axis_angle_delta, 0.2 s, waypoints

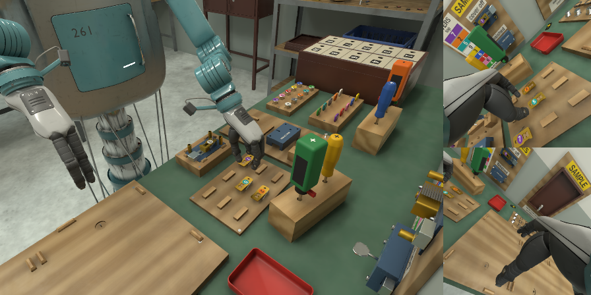R 424 -209 1005, 0 0 -100, 100 0 0, 96, tips 15 -12 123, 21 106 124, 4 106 125. L 533 124 874, 4 0 -100, -99 -12 -4, 17, tips 15 -24 124, 15 -69 126, 6 -44 74. Base. Camera 884 -252 1317, -60 51 -61, 67 75 -3

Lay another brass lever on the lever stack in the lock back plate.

right position: 0.0 0.0 0.0
left position: 1.0 -0.1 -2.1; rotation: 0.09 -0.35 -0.93 0.7; gripper: 1.7; thumb: 0.0 0.0 0.0; index: 0.0 0.0 0.0; middle: 0.0 0.0 0.0
base: 0.0 0.0 0.0
